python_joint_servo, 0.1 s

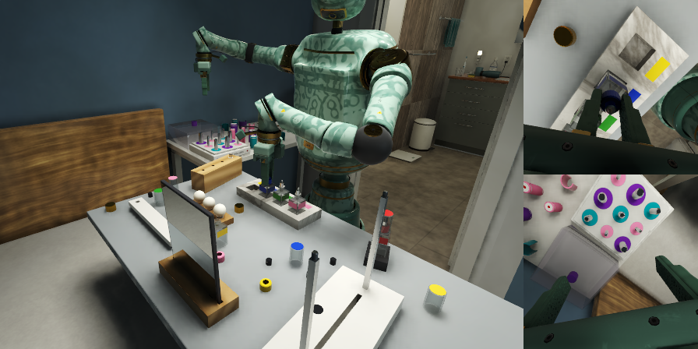R joints 118 88 -97 111 141 -128 94, 377 -465 1056, -1 0 -100, 42 91 0, 110. L joints 65 37 -70 115 108 -123 -119, 413 141 883, 0 -1 -100, -80 -60 0, 24. Torso joints 314. Base. Camera 854 868 1275, -46 -79 -41, -87 49 2
right.servo_j([2.051, 1.536, -1.687, 1.941, 2.467, -2.231, 1.646])
right.gripper.move(0.110)
left.servo_j([1.133, 0.640, -1.226, 2.014, 1.893, -2.149, -2.071])
left.gripper.move(0.024)
torso.move(0.314)
base.move(0.000, 0.000, 0.000)

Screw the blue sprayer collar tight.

right.servo_j([2.052, 1.535, -1.687, 1.942, 2.468, -2.231, 1.647])
left.servo_j([1.130, 0.638, -1.225, 2.018, 1.892, -2.161, -2.138])
left.gripper.move(0.000)
